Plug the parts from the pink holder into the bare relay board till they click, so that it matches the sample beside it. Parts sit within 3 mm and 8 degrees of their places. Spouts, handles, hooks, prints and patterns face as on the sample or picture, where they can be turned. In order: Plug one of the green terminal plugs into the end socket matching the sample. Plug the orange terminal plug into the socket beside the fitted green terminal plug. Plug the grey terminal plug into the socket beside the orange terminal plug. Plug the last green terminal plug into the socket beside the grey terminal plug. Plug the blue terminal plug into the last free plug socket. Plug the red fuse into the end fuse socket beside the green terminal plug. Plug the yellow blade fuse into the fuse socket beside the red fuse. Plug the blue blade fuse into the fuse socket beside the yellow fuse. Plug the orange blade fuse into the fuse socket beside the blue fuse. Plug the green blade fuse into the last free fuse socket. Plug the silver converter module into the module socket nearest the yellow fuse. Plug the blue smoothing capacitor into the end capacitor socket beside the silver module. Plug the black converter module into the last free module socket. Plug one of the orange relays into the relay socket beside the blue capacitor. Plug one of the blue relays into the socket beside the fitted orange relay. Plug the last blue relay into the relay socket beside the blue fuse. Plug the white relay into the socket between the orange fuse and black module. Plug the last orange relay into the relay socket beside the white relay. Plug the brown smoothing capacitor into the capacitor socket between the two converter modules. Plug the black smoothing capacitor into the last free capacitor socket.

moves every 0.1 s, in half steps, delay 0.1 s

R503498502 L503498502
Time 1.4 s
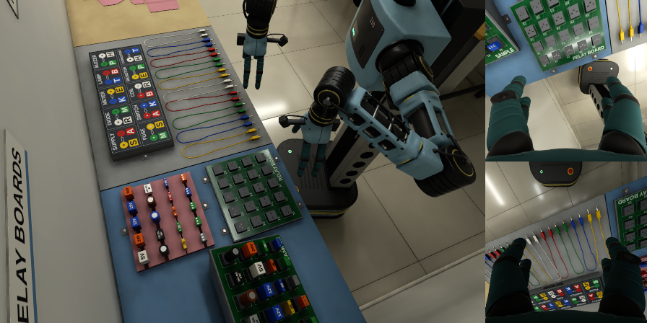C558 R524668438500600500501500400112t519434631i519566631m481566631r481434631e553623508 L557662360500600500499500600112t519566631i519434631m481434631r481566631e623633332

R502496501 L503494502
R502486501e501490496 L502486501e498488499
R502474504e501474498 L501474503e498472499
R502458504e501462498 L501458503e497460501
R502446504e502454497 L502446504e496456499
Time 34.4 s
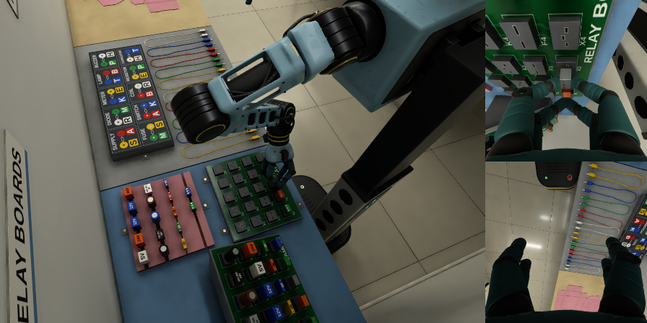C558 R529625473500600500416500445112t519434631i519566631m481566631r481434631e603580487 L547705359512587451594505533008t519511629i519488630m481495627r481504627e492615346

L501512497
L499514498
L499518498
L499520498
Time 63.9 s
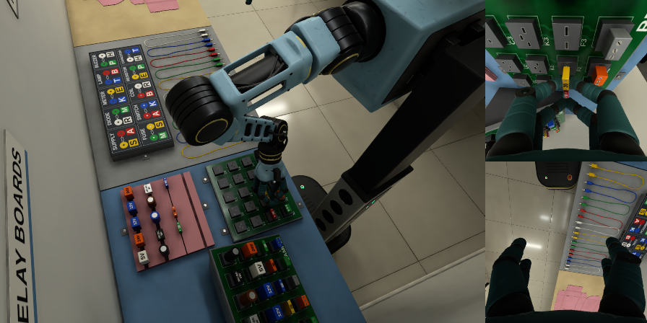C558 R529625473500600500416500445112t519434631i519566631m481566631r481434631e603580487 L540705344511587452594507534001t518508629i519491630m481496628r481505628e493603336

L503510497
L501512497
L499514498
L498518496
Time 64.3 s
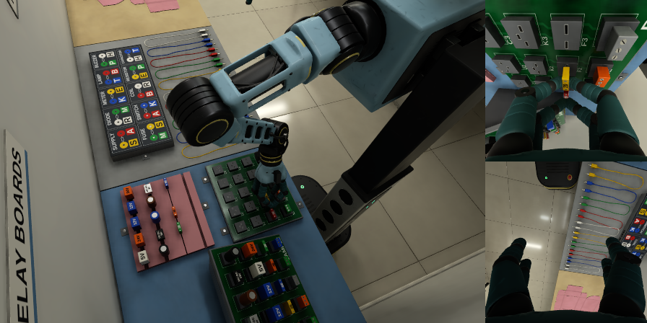C558 R529625474500600500416500445112t519434631i519566631m481566631r481434631e603580487 L540706343510587452594508534001t518508629i519491630m481496628r481505628e493603336

L498522496
hold
hold
L501506497
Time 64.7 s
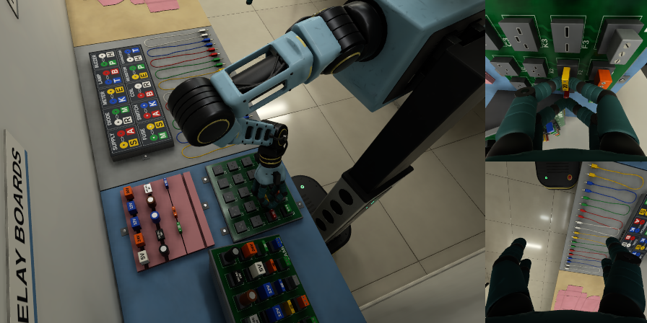C558 R529625474500600500416500445112t519434631i519566631m481566631r481434631e603581486 L540707343510588453594508534001t518508628i519491630m481496628r481505628e493604337

L502500499
hold
hold
hold
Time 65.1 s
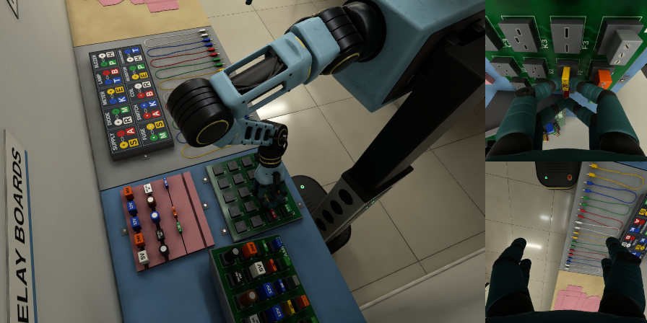C558 R529625473500600500416500445112t519434631i519566631m481566631r481434631e603581486 L540707343510587453594508534001t518508629i519491630m481496628r481505628e493604337

L502502499498500501500
hold
hold
L502500499t501476484i500538470m500532473r500467473
L502496499t500491496i500515493m500513493r500487493
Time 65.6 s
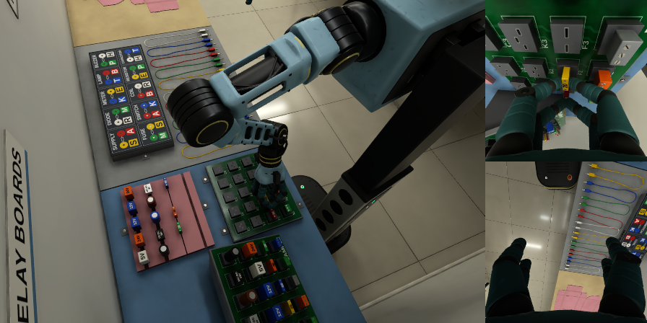C558 R529625473500600500416500445112t519434631i519566631m481566631r481434631e603580487 L540707343510587452594508534001t518508629i519491630m481496628r481505628e493605337

L502484499t500501500i500499500m500499500r500501500
L498468501t500502500i500497500m500497500r500503500
L474452505
L443448510
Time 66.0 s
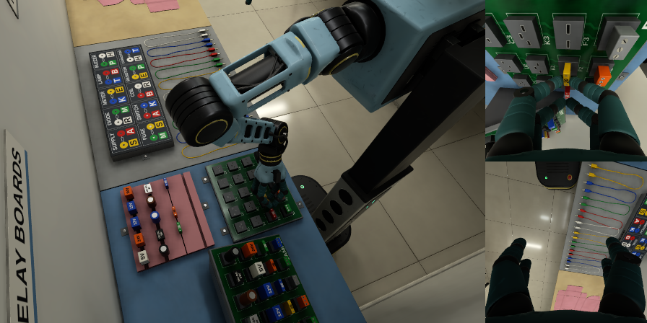C558 R528625473500600500416500445112t519434631i519566631m481566631r481434631e603580487 L540704343510587452594508534007t518511629i519488631m481493629r481508629e493603336

L412458513t500501501i500498500m500497501r500503501
L391470515501500497500t500503502i500497501m500495502r500505502
L381482518t500503502m500494502r500506502
L377490519500498496500t500503501i500498500m500495502
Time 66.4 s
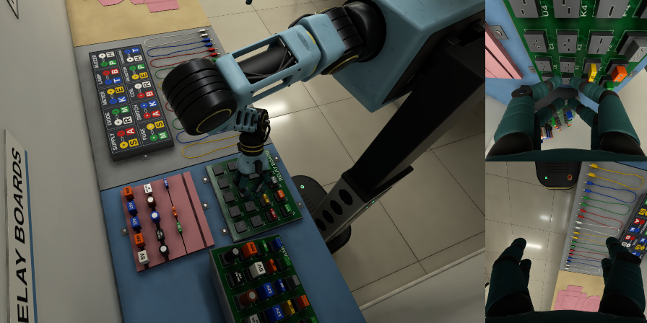C558 R529625473500600500416500445112t519434631i519566631m481566631r481434631e603580487 L524697345511587452594507534010t518513630i519486631m481489629r481511630e493590333

L375494520i500499500r500503501
L375496520501498497500m500498501r500502501
L377500519
L377502519501500497500m500499500
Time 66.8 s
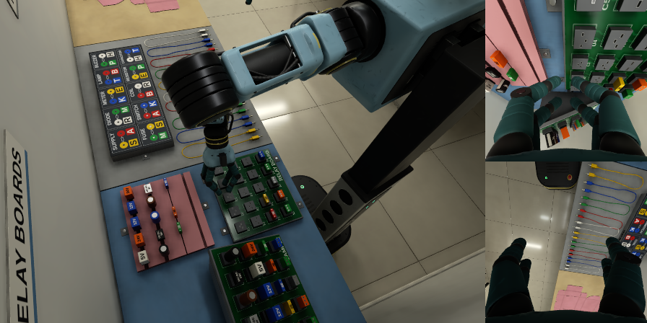C558 R529625473500600500416500445112t519434631i519566631m481566631r481434631e603580487 L502696349514587452593505535014t518515631i519485631m481486631r481514631e494585332

L377506519501500497500m500499500r500501500
L377510519501500497500
L382518520501500497500
L388524519
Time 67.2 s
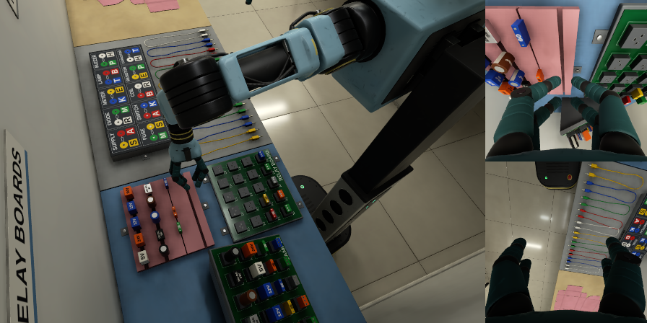C558 R529625473500600500416500445112t519434631i519566631m481566631r481434631e604580487 L480698352516587453593502536014t518515631i519485631m481485631r481515631e492589334

L412532515502500499500
L439536510500500500500
L469526503500500500500
hold
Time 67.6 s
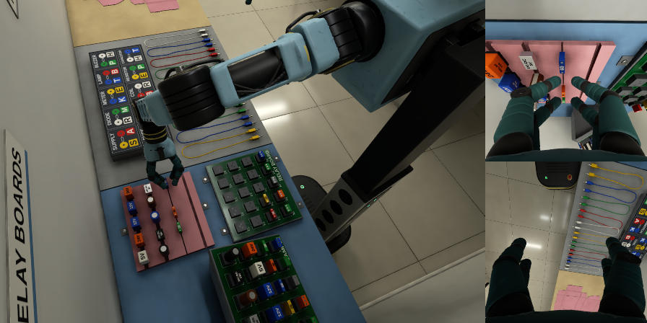C558 R528625473500600500416500445112t519434631i519566631m481566631r481434631e604580487 L465703355519586453593500537014t518515631i519485631m481485631r481515631e490599340

hold
hold
hold
hold
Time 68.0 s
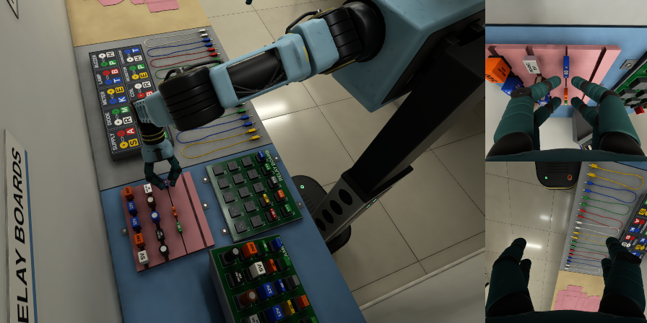C558 R529625473500600500416500445112t519434631i519566631m481566631r481434631e604580487 L464704355518587453593500537014t518515631i519485631m481485631r481515631e489601342

L503512501
L504522500
L504528498
L502524499
L502518499
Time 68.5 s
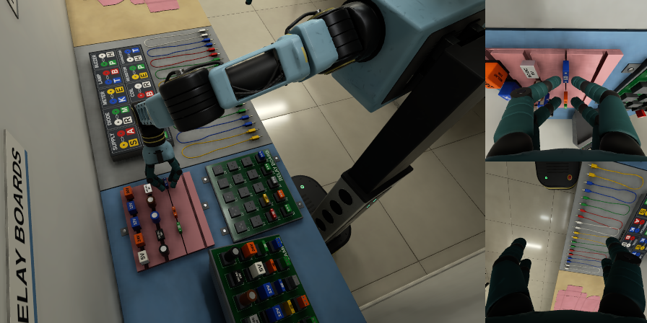C558 R529625473500600500416500445112t519434631i519566631m481566631r481434631e604580487 L464707355518587453593500536014t518515631i519485631m481485631r481515631e489603343

hold
hold
Lt500496500i500505500m500505500r500495500
hold
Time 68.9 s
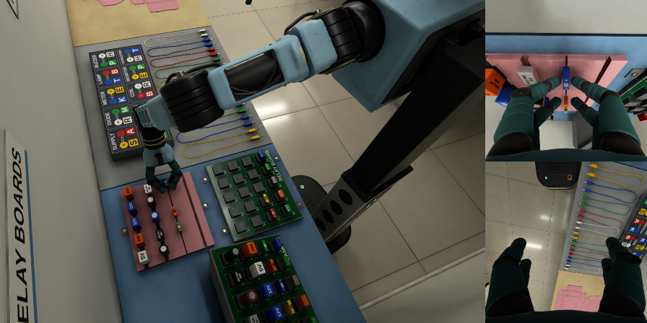C558 R529625473500600500416500445112t519434631i519566631m481566631r481434631e604580487 L464710355518587453593500536014t518515631i519485631m481485631r481515631e489605344

L502494499t500496500r500495500
L502486499t500492496i500513494m500513494r500486494
L509478500t500483491i500526485m500525485r500475485
L533470501t500480489i500531480m500529481r500472481
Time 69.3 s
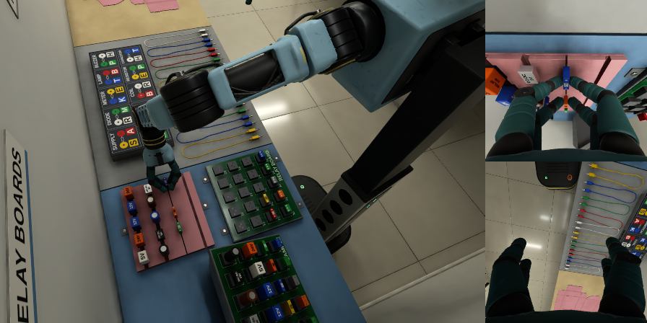C558 R529625473500600500416500445112t519434631i519566631m481566631r481434631e604580487 L464709355518587453593500536005t518511631i519489631m481491630r481509630e489604344

L564466502t500482491i500529482m500524485r500476485
L599468502t500480489i500532479m500526482r500474482
L625474501499500503500i500532478m500527481r500473481
L639480502
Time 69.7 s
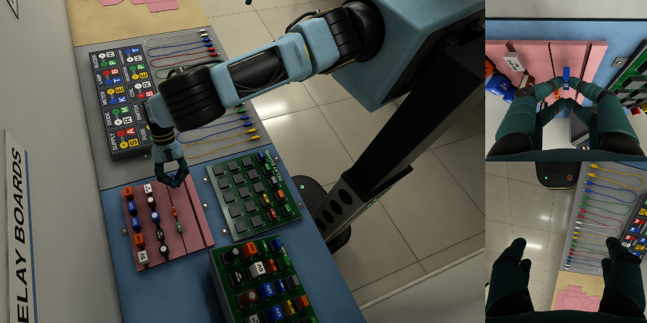C558 R528625473501600500416500445112t519434631i519566631m481566631r481434631e604580487 L472704355517587453593501536002t518509629i519491630m481495628r481505628e490598339

L643484502499498503500
L641488503499498503500
L643490502497498503500t500476486i500536473m500531476r500469476
L644492504t500470478i500543460m500538464r500462464
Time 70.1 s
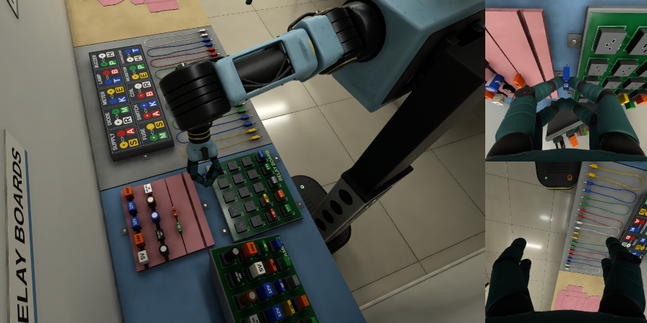C558 R529625473500600500416500445112t519434631i519566631m481566631r481434631e604580487 L496701356515587453593504536002t518509629i519491630m481495628r481505628e492592336

L644494504498500501500t500469477i500544458m500539462r500461462
L641496503499500503500m500539462
L632502503t501470479i500545457
L604514498499498503500e497554523
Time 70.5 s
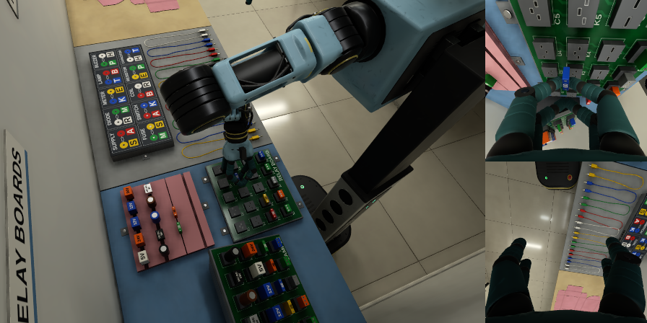C558 R529625473500600500416500445112t519434631i519566631m481566631r481434631e603580487 L521700356513587452593506536001t518508629i519491630m481495628r481504628e492597336

L571524493m500539462
L537522495
L515512495
hold
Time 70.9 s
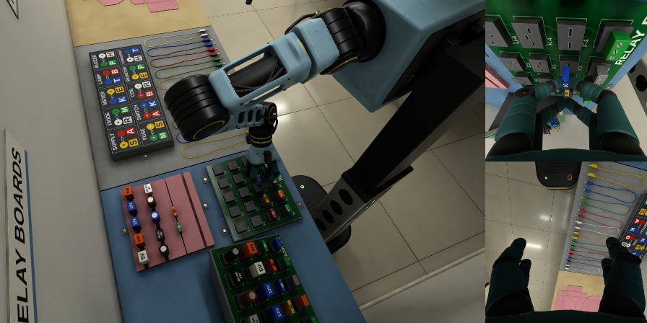C558 R529625473500600500416500445112t519434631i519566631m481566631r481434631e603581487 L535704356512587451593507536001t519508629i519491630m481495628r481504628e491605340

hold
hold
L503500497501506497500
L502502495502510495500
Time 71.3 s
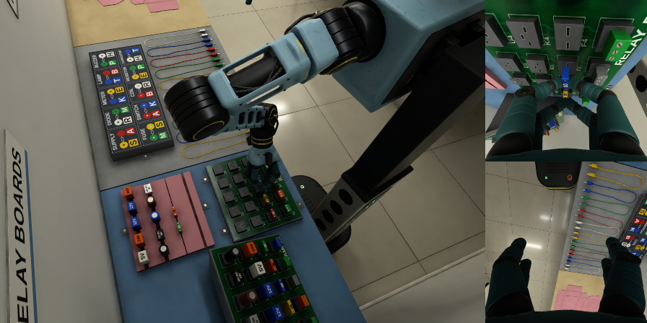C558 R529625473500600500416500445112t519434631i519566631m481566631r481434631e603581487 L535704356513586451593507536001t519508629i519491630m481495628r481504628e491605340

L503504492502510495500
L503506492
L502508495
L501510497
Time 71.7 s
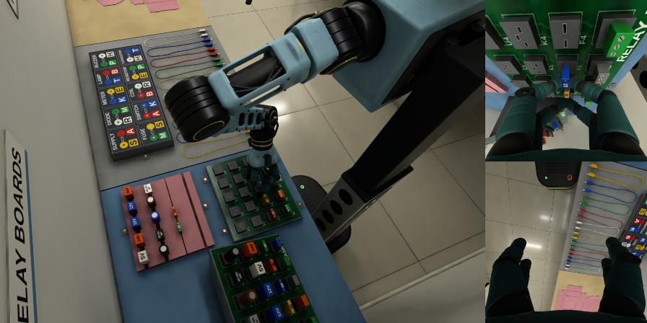C558 R529625473500600500416500445112t519434631i519566631m481566631r481434631e603581487 L536705354513587451595504532001t519508629i519491630m481495628r481504628e491605340

L502512499
L501514497
L499518498
L498520496
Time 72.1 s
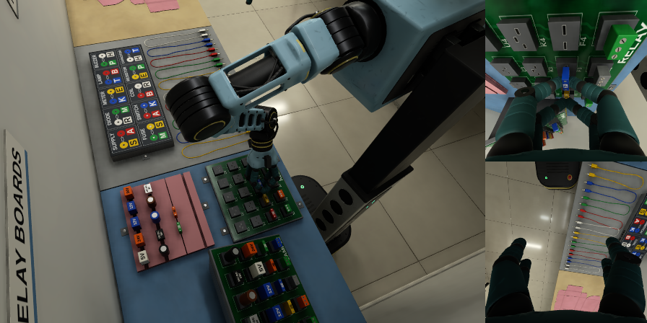C558 R529625474500600500416500445112t519434631i519566631m481566631r481434631e603580487 L536706354512587452595504532001t519508629i519491630m481495628r481504628e492606340

Lt500470478
hold
L501506497
L502500499
hold
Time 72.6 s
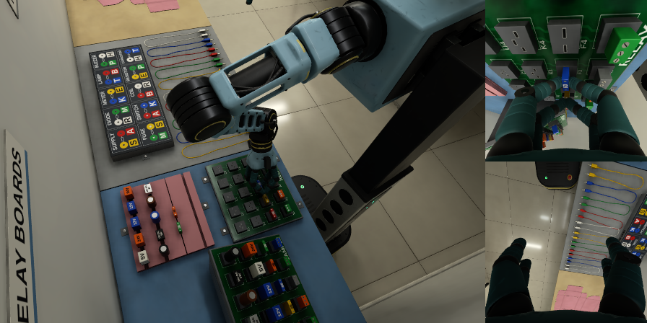C558 R529625474500600500416500445112t519434631i519566631m481566631r481434631e603581486 L535707355512587452595504532001t519508628i519491630m481495628r481504628e492607340

hold
hold
hold
L502500499t500483491i500528483m500524484r500476484
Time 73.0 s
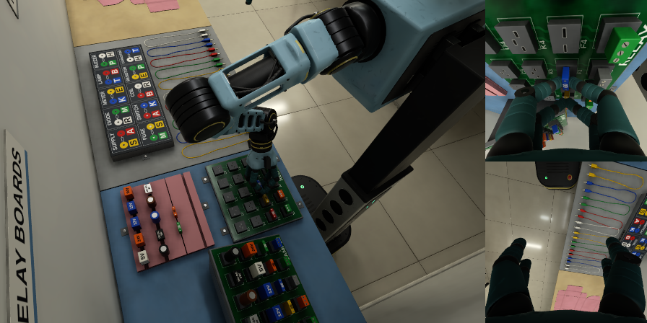C558 R529625473500600500416500445112t519434631i519566631m481566631r481434631e603581487 L535707355513587452595504532001t519508628i519491630m481495628r481504628e492607340

L502496499t500501500i500501500m500501500r500501500
L502482499t500502500i500498500m500498500r500502500
L499468498t500502500i500498500m500498500r500502500
L475454489
L446450478
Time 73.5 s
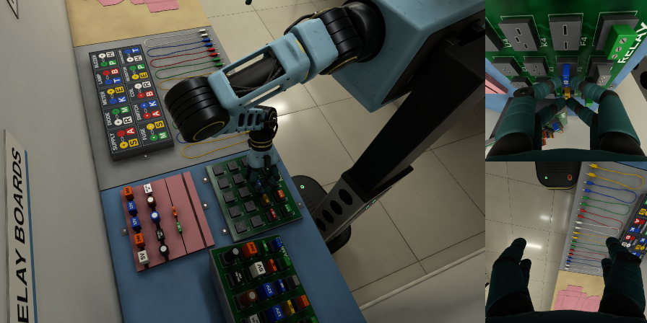C558 R528625473500600500416500445112t519434631i519566631m481566631r481434631e603581487 L535705354513587452595504532007t519512629i519488631m481493629r481508629e491605339

L416460467t500500501i500498500m500496501r500504501
L396472458499498498500t500502501i500497500m500494501r500506501
L385484457t500503502m500494502r500506502
L382490456499496498500
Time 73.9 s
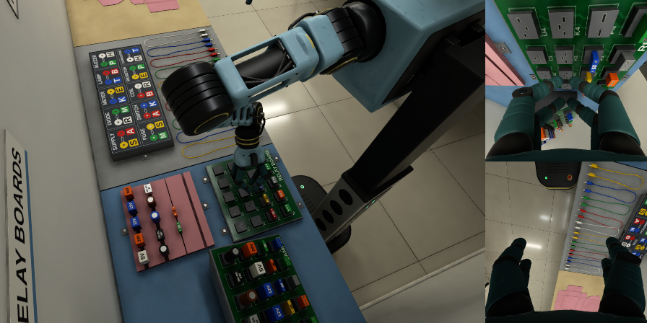C558 R529625473500600500416500445112t519434631i519566631m481566631r481434631e603581487 L522698350513587452595504532009t519512630i519487631m481490629r481510629e493591333

L383496458t500502501i500499500m500497501r500503501
L384500455502498499500
L384506455502498499500t500501500
L384510455
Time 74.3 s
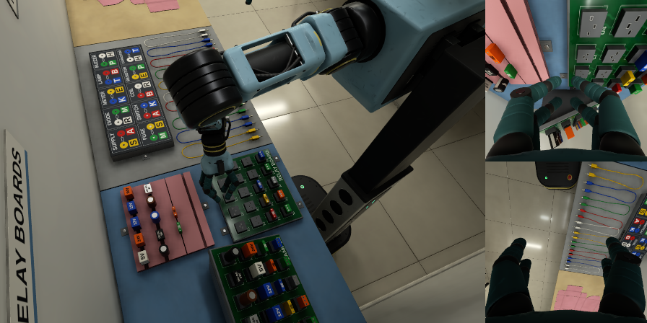C558 R529625473500600500416500445112t519434631i519566631m481566631r481434631e603581487 L501697342516586452594502534013t519515631i519485631m481486631r481515631e495583330

L385516457500498500500
L393522460500498500500
L414530468500498500500
L442534478
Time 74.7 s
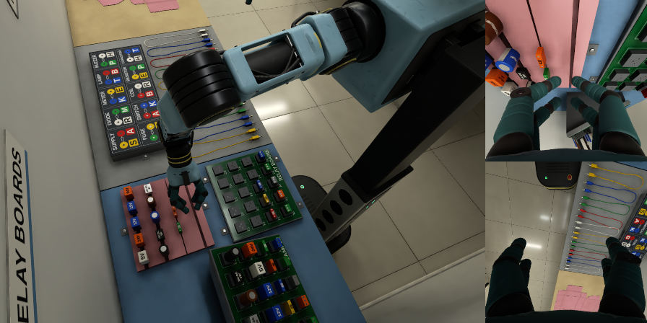C558 R529625473500600500416500445112t519434631i519566631m481566631r481434631e604581487 L481700334518586453593501536014t519515631i519485631m481485631r481515631e494585331

L471526489501500502500
L491514495
hold
L504500498500500500500
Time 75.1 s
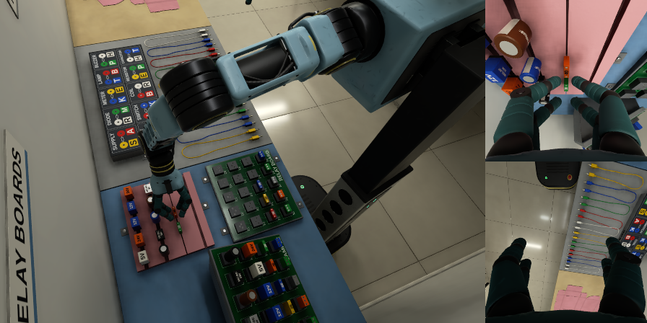C558 R528625473500600500416500445112t519434631i519566631m481566631r481434631e604581487 L473704332518587453593500537014t519515631i519485631m481485631r481515631e493590334

hold
hold
L503510501
L503520501
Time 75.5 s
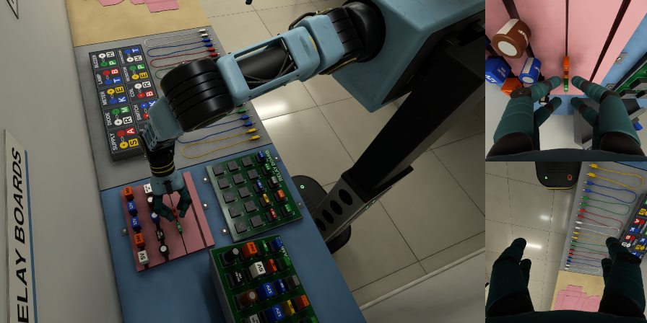C558 R529625473500600500416500445112t519434631i519566631m481566631r481434631e604581487 L473705332518587453593500537014t519515631i519485631m481485631r481515631e493590334

L504526500
L503524501
L502516499
hold
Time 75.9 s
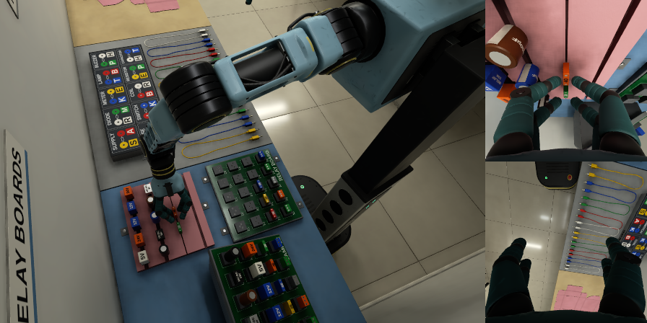C558 R529625473500600500416500445112t519434631i519566631m481566631r481434631e604581487 L473709332518587453593500537014t519515631i519485631m481485631r481515631e492593335

L502502499
Lt500495500i500504500m500504500r500496500
hold
L504494498r500496500
